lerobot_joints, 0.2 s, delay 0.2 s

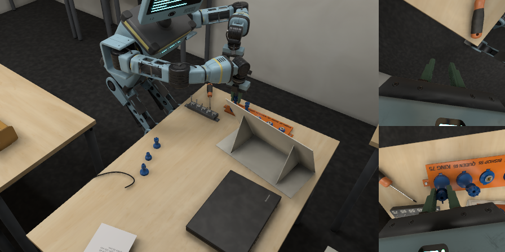R joints 129 -1 -97 63 -83 86 -34, 579 41 814, 0 0 -100, 99 12 0, 25. L joints 131 54 -88 124 -83 94 -4, 433 228 863, 0 0 -100, -96 -27 0, 34. Torso joints 287. Base. Camera 1190 -1180 1898, -43 58 -69, 80 60 0
{"right_j1.pos": 128.6, "right_j2.pos": -0.6, "right_j3.pos": -96.7, "right_j4.pos": 63.2, "right_j5.pos": -83.3, "right_j6.pos": 86.2, "right_j7.pos": -33.7, "right_grip.pos": 23, "left_j1.pos": 131.2, "left_j2.pos": 54.4, "left_j3.pos": -88.3, "left_j4.pos": 124.0, "left_j5.pos": -82.6, "left_j6.pos": 93.7, "left_j7.pos": -4.4, "left_grip.pos": 31, "t1.pos": 286.7, "forward.pos": 0.0, "left.pos": 0.0, "turn_left.pos": 0.0}

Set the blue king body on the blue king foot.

{"right_j1.pos": 128.5, "right_j2.pos": -0.6, "right_j3.pos": -96.8, "right_j4.pos": 63.3, "right_j5.pos": -83.4, "right_j6.pos": 86.0, "right_j7.pos": -33.6, "right_grip.pos": 36, "left_j1.pos": 131.2, "left_j2.pos": 54.4, "left_j3.pos": -88.3, "left_j4.pos": 124.0, "left_j5.pos": -82.6, "left_j6.pos": 93.7, "left_j7.pos": -4.4, "left_grip.pos": 31, "t1.pos": 286.6, "forward.pos": 0.0, "left.pos": 0.0, "turn_left.pos": 0.0}
